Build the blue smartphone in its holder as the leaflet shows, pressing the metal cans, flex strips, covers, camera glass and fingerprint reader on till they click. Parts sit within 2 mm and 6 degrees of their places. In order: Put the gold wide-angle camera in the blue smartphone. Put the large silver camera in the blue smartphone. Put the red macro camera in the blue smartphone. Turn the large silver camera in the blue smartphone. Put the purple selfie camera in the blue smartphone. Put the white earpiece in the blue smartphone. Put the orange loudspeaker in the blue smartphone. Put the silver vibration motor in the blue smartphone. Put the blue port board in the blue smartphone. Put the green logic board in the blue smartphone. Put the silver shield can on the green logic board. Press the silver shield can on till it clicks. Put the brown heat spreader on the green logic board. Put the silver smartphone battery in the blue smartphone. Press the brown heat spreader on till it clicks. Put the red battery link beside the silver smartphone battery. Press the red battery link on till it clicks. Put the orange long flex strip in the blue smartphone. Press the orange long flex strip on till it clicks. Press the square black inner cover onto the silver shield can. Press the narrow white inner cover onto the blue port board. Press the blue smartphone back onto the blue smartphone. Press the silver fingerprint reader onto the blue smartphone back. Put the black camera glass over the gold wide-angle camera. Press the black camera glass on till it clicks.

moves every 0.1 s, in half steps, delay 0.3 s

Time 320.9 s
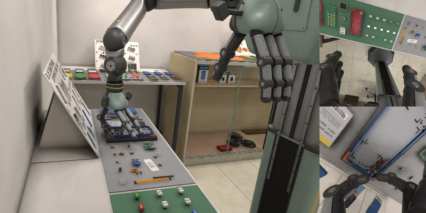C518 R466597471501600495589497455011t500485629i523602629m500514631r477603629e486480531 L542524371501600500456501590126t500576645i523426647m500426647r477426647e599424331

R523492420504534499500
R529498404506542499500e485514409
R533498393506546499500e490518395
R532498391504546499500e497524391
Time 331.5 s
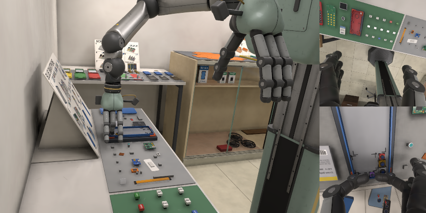C518 R463600476499600491529492405011t500484629i523584642m500512630r477586642e489486538 L542524371501600500456501590126t500576645i523426647m500426647r477426647e599424331

Rt500503499i500512493r500509493
Ri500514490r500514490
Ri500511492
Ri500507494r500509493
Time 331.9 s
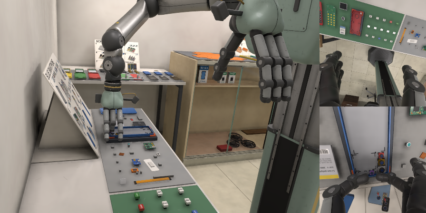C518 R463598476499600491529492405012t500484630i523585641m500513631r477587642e489486538 L542524371501600500456501590126t500576645i523426647m500426647r477426647e599424331

R502496500500498500500t500499500i500505496m500501500r500504496
R508488498500494502500t500499500r500504497
R515480492500486502500
R532482481502470500500i500501499r500506495e492486484
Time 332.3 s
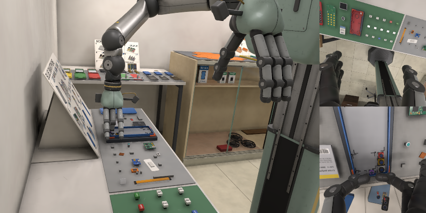C518 R463598476499600491529492405009t500486629i523600632m500512631r477597634e489485538 L542524371501600500456501590126t500576645i523426647m500426647r477426647e599424331

R548490471504454499500r500504496
R560496466504442501500r500504496
R565498463502434501500r500502498
R567498462502434501500
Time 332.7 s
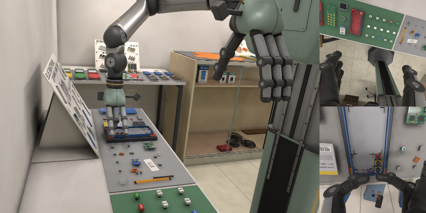C518 R467595474500600492541493409011t500485629i523602630m500513631r477599633e489484538 L542524371501600500456501590126t500576645i523426647m500426647r477426647e599424331

R569498462504434501500e484498446
R566498460502434501500e484492444
R566498460503432503500
R567498462503434503500
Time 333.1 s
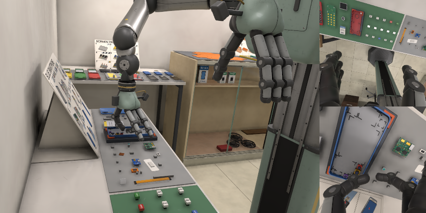C518 R480594466502600495578495437011t500485629i523603629m500513631r477602629e486483531 L542524371501600500456501590126t500576645i523426647m500426647r477426647e599424331

R567498462503434503500
R562500468502440501500
R556502469500446502500
R546508476500456502500
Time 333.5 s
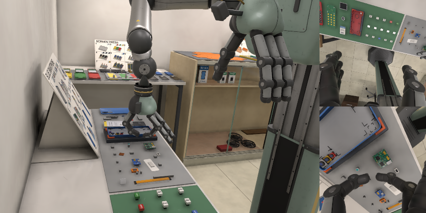C518 R494594457502600499599498483011t500485629i523603629m500513631r477603629e483482518 L542524371501600500456501590126t500576645i523426647m500426647r477426647e599424331

R533514483500466502500
R518518491500482500500
R508518498
R502512501498500500500
